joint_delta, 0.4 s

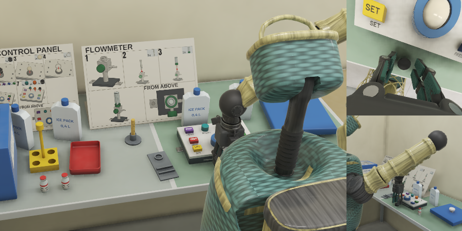R joints 133 29 42 135 105 50 85, 500 -85 36, 0 0 -100, -2 -100 0, 48. Torso joints 503. Camera -678 508 1109, 78 -27 -57, -30 -95 4

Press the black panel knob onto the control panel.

R491492491502476487518500
